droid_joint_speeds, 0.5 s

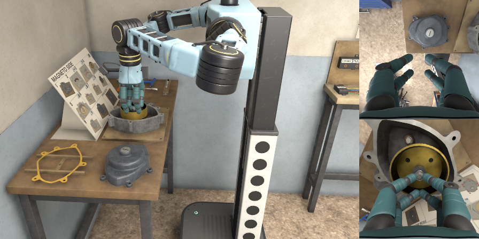R joints 79 19 -99 97 -105 82 -145, 431 -26 947, 5 -7 -100, 71 71 -1, 9, tips 19 -12 131, 19 13 131, -19 6 128, -19 -6 128. L joints 136 88 -127 132 -83 96 -46, 344 320 1107, 0 0 -100, 0 -100 0, 23, tips 19 19 131, 19 -20 131, -19 -20 131, -19 20 131. Torso joints 795. Base. Camera 157 1164 1520, 5 -88 -47, -100 -6 0

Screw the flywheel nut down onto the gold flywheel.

[-0.05, 0.01, 0.06, 0.00, 0.01, 0.09, 0.81, 1.00, 0.000, 0.003, 0.001, 0.000, 0.000, 0.000, 0.000, 0.000, 0.000, 0.000, 0.000, 0.000, 0.00, 0.00, 0.00, 0.00, 0.00, 0.00, 0.00, 0.80, 0.000, 0.000, 0.000, 0.000, 0.000, 0.000, 0.000, 0.000, 0.000, 0.000, 0.000, 0.000, 0.000, 0.000, 0.000, 0.000]
